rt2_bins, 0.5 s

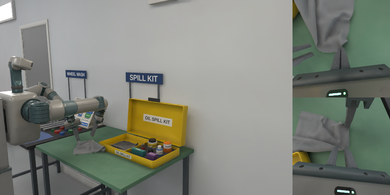R 643 96 73, -34 18 -92, 49 87 -2, 24. L 549 165 40, 23 -10 -97, -88 41 -26, 2. Base. Camera -503 -1559 697, 73 66 -16, 67 -74 -1

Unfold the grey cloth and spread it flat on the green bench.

0 107 102 139 115 115 67 200 128 128 128 128 128 128 255 128 128 128
